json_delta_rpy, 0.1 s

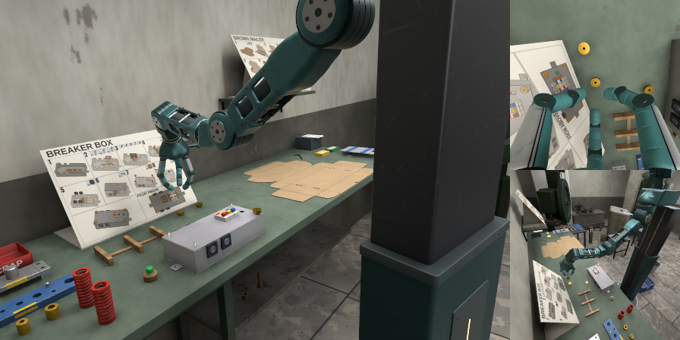R 665 72 107, 0 0 -100, -85 52 0, 33, tips 0 -25 152, 22 13 152, -21 12 152. Base. Camera -332 487 433, 78 -57 -27, -60 -80 -6

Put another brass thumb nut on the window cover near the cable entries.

{"arm": {"position": {"x": 0.2, "y": -0.2, "z": -9.0}, "grip": 0.23}}
